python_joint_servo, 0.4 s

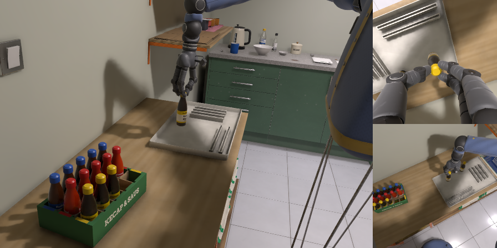R joints 100 61 -115 108 -69 1 65, 699 -426 231, 3 7 -100, 33 94 8, 13, tips 0 -18 175, 15 16 177, -15 18 177. Torso joints 921. Base. Camera 288 879 663, 26 -88 -39, -95 -31 7
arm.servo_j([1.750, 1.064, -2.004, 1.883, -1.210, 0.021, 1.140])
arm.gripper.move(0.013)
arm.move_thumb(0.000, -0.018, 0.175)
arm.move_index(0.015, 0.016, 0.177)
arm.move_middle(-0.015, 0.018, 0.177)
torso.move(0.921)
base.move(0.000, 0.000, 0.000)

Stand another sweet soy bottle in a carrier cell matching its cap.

arm.servo_j([1.721, 0.925, -1.962, 1.931, -1.213, 0.010, 1.259])
arm.gripper.move(0.000)
arm.move_thumb(0.000, 0.006, 0.163)
arm.move_index(0.015, -0.004, 0.169)
arm.move_middle(-0.015, -0.003, 0.168)
torso.move(0.925)
